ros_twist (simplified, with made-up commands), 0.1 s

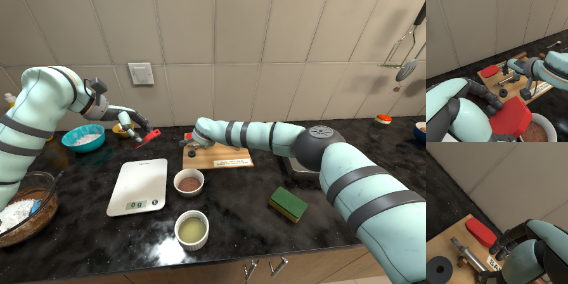R 683 -15 58, 25 0 -97, 97 2 25, 25, tips 13 20 104, 18 58 106, 3 59 105. L 522 140 217, -35 -58 -74, -94 20 29, 39, tips 10 -15 104, 18 -64 105, 3 -67 106. Base. Head -6 33. Camera 136 -6 497, 77 -8 -63, -10 -100 1

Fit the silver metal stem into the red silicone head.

right_twist: {linear: {x: 0.009, y: 0.008, z: -0.005}, angular: {x: 0.00, y: 0.00, z: 0.00}}
right_gripper: {position: 0.026}
right_thumb: {thumb_x: 0.000, thumb_y: 0.000, thumb_z: 0.000}
right_index: {index_x: 0.000, index_y: 0.000, index_z: 0.000}
right_middle: {middle_x: 0.000, middle_y: 0.000, middle_z: 0.000}
left_twist: {linear: {x: -0.005, y: 0.004, z: 0.008}, angular: {x: 0.00, y: 0.00, z: 0.00}}
left_gripper: {position: 0.024}
left_thumb: {thumb_x: 0.000, thumb_y: 0.000, thumb_z: 0.000}
left_index: {index_x: 0.000, index_y: 0.000, index_z: 0.000}
left_middle: {middle_x: 0.000, middle_y: 0.000, middle_z: 0.000}
cmd_vel: {linear: {x: 0.000, y: 0.000}, angular: {z: 0.00}}
head: {pan: 0.00, tilt: 0.00}
